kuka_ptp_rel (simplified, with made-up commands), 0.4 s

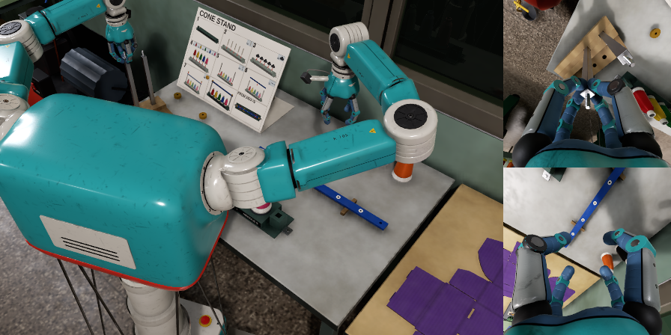R joints 81 86 -67 107 -75 94 -109, 419 -391 322, -1 0 -100, 85 -53 -1, 57, tips 0 -36 123, 36 0 123, 0 35 123, -36 0 123. L joints 78 52 -62 70 -92 97 -1, 567 306 259, 0 0 -100, 82 -57 0, 8, tips 0 10 123, 9 0 123, 0 -11 124, -12 0 123. Torso joints 502. Base. Camera -545 -482 1116, 65 22 -72, 31 -95 -1

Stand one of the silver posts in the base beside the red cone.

R: PTP_REL {A1 -0.07, A2 0.01, A3 -0.03, A4 0.03, A5 -0.04, A6 -0.08, A7 -0.01}
L: PTP_REL {A1 6.91, A2 0.68, A3 1.00, A4 2.40, A5 4.27, A6 6.41, A7 6.28}
L: GRIP(0.0)
L: SET_thumb({thumb_x 0.0, thumb_y -6.8, thumb_z -7.1})
L: SET_index({index_x -7.8, index_y 0.0, index_z -11.7})
L: SET_middle({middle_x 0.0, middle_y 7.3, middle_z -12.5})
L: SET_ring({ring_x 7.6, ring_y 0.0, ring_z -11.7})
